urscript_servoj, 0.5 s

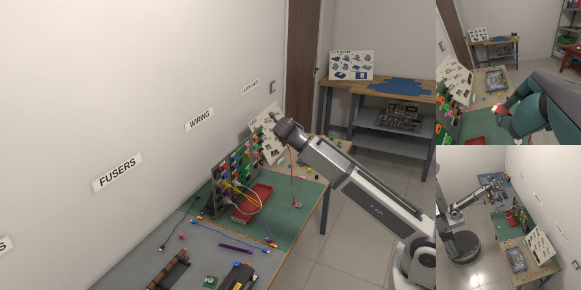R joints 13 120 141 -53 -99 114, 606 -295 1270, 48 -44 -76, -67 -75 1, 0, tips 20 36 122, 16 62 122, 7 33 70, -8 29 64, -17 31 57. Torso joints 601. Base. Camera 373 1015 1964, 34 -81 -47, -93 -35 -6
servoj([0.2204, 2.0927, 0.141, -0.9164, -1.7334, 1.9886])
rq_move(255)
set_thumb([0.020, 0.036, 0.122])
set_index([0.016, 0.062, 0.122])
set_middle([0.007, 0.033, 0.070])
set_ring([-0.008, 0.029, 0.064])
set_little([-0.017, 0.031, 0.057])
set_torso([0.601])
set_base([0.000, 0.000, 0.0000])

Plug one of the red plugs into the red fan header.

servoj([0.2186, 2.0726, 0.137, -0.9104, -1.7336, 2.0036])
set_thumb([0.018, 0.042, 0.120])
set_index([0.017, 0.055, 0.120])
set_middle([0.007, 0.033, 0.071])
set_ring([-0.009, 0.029, 0.063])
set_little([-0.017, 0.031, 0.059])
set_base([0.000, 0.000, 0.0002])
